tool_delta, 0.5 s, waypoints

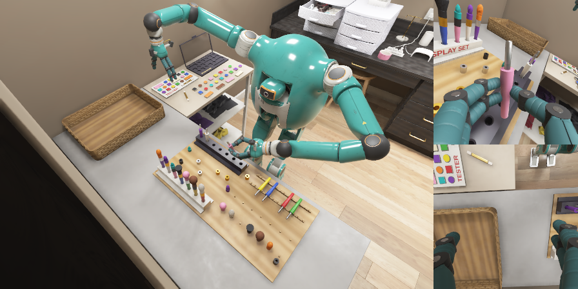R -277 642 1014, 0 100 0, 74 0 -67, 126, tips 0 -75 146, 12 74 147, -12 74 147. L 57 830 677, -88 35 32, 22 -31 93, 9, tips 0 14 144, 12 -14 147, -12 -12 146. Base. Camera 955, -2 76 64, 100 2 0

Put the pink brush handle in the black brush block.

R500500500i500500500m500500500 L517553590505525531491t500481491i500518493m500514493 B500500500
